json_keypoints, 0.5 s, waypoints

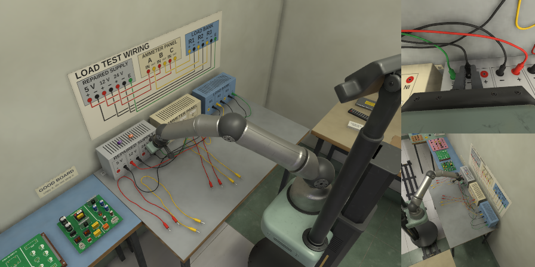R 727 245 859, 49 0 -87, 0 100 0, 10. Base. Camera -112 799 1868, 51 -54 -67, -73 -68 -1
{"arm": {"points": [667.6, 244.7, 963.9, 726.5, 229.4, 859.4, 726.6, 259.7, 859.4]}, "base": [0.0, 0.0, 0.000]}

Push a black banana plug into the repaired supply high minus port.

{"arm": {"points": [678.4, 244.3, 963.8, 737.7, 234.0, 859.4, 737.7, 254.3, 859.4]}, "base": [0.0, 0.1, 0.000]}
